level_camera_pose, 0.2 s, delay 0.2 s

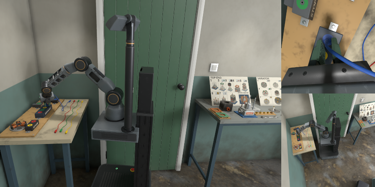R -726 559 1312, -30 87 40, 81 1 59, 19. Base. Camera 631, 1 32 95, 100 -5 0
R318640578470587540581501559019 B500500500

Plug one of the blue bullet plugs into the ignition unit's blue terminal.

R321629577471587540580499560019
